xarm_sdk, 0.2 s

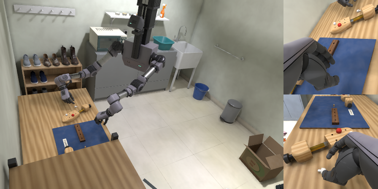R 529 -349 71, -40 36 -84, 79 59 -13, 16, tips 15 24 124, 22 68 125, 5 44 75, -11 40 66, -27 38 60. L 679 60 142, 0 1 -100, -26 97 1, 29, tips 15 -25 124, 22 -69 125, 5 -69 125, -11 -40 66, -27 -38 60. Base. Camera 1670 661 1200, -80 -27 -54, -42 89 18
right.set_servo_cartesian([529.2, -349.4, 70.6, -171.5, -31.6, 122.3])
right.set_gripper_position(145)
right.move_thumb(15.2, 24.5, 124.0)
right.move_index(22.4, 68.1, 125.4)
right.move_middle(5.0, 43.5, 74.6)
right.move_ring(-11.3, 40.1, 66.3)
right.move_little(-27.1, 37.8, 59.7)
left.set_servo_cartesian([678.9, 59.5, 142.1, 179.6, 0.0, -164.8])
left.set_gripper_position(253)
left.move_thumb(15.1, -25.1, 124.1)
left.move_index(22.4, -68.9, 125.2)
left.move_middle(5.0, -68.6, 125.3)
left.move_ring(-11.3, -39.8, 66.1)
left.move_little(-27.1, -37.9, 59.6)
base.move(0.0, 0.0, 0.0)

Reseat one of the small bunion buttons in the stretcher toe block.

right.set_servo_cartesian([528.2, -345.6, 46.6, -171.2, -31.1, 122.6])
right.set_gripper_position(142)
right.move_thumb(15.1, 24.4, 123.9)
right.move_index(22.2, 68.3, 125.4)
right.move_middle(5.0, 42.7, 74.4)
right.move_ring(-11.3, 39.9, 66.9)
right.move_little(-27.0, 38.2, 59.4)
left.set_servo_cartesian([678.5, 59.9, 142.2, 179.6, 0.0, -164.8])
left.set_gripper_position(255)
left.move_thumb(14.8, -24.4, 124.3)
left.move_index(22.8, -69.4, 125.3)
left.move_middle(5.0, -68.7, 124.9)
left.move_ring(-11.4, -39.8, 66.1)
left.move_little(-27.4, -37.9, 59.7)
base.move(0.1, -0.1, 0.0)
